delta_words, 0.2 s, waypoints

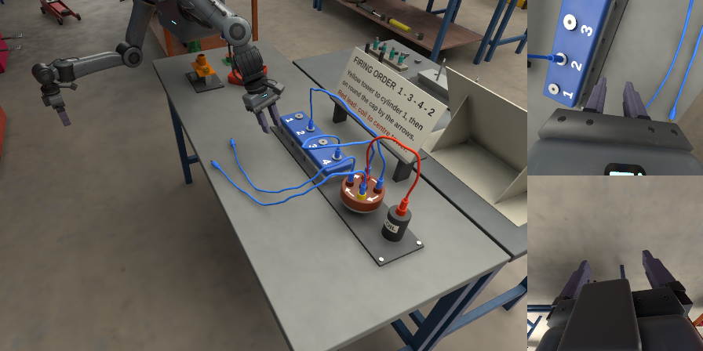R -886 880 1307, 0 100 0, -58 0 82, 94. L 22 627 884, 32 94 -11, -78 19 -60, 32. Base. Camera 1553, 0 69 73, 100 0 0

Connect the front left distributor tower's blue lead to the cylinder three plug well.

R right 0 L left 47 down 14 away 18 tipaway 14 cw 7 tipleft 10 B500500500
